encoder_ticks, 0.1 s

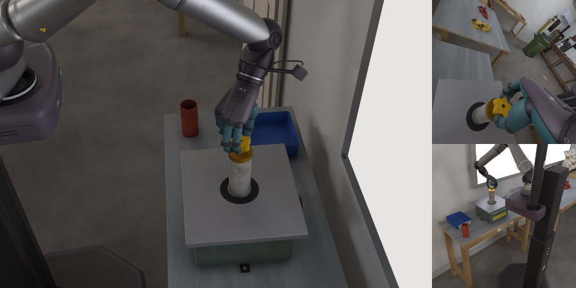R joints 20 58 26 77 132 -84 -26, 539 -133 310, 0 0 -100, -69 -72 0, 37, tips 15 20 124, 24 72 125, 6 72 125, -10 40 64, -21 39 58. Torso joints 873. Camera 338 -938 1098, 13 71 -69, 98 -19 -1
2278,2704,2343,2927,3554,1093,1757,37,15,20,124,24,72,125,6,72,125,-10,40,64,-21,39,58,873

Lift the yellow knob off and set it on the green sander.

2280,2618,2337,3111,3360,1291,1573,22,16,40,120,23,61,123,6,62,122,-10,40,61,-20,40,55,874
